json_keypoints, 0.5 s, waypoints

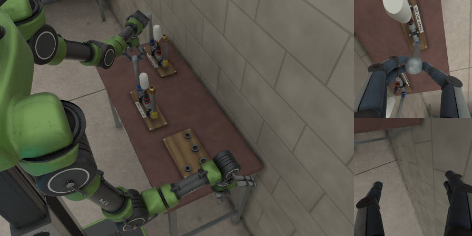R 582 -235 1008, 55 -11 -83, 82 -13 56, 126, tips 0 -75 146, 12 74 147, -12 74 147. L 498 649 1033, 9 -4 -100, -91 41 -9, 26, tips 0 25 144, 12 -18 146, -12 -18 146. Base. Camera 155 -636 2129, 26 58 -78, 90 -43 -1
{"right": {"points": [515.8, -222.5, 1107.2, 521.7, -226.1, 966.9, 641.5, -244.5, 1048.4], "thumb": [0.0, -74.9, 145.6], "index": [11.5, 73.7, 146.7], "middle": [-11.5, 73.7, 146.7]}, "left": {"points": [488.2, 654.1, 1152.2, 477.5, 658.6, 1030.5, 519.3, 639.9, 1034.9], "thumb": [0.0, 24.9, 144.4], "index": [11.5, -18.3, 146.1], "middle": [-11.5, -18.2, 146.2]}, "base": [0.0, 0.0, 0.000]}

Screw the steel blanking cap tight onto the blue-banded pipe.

{"right": {"points": [515.9, -222.3, 1107.1, 521.9, -225.7, 966.8, 641.7, -244.1, 1048.4], "index": [11.5, 73.6, 146.8], "middle": [-11.5, 73.6, 146.8]}, "left": {"points": [499.5, 660.0, 1151.2, 500.3, 666.1, 1030.3, 495.5, 635.0, 1032.8], "thumb": [0.0, 2.6, 136.8], "index": [11.5, 0.3, 139.0], "middle": [-11.5, 1.1, 138.4]}}
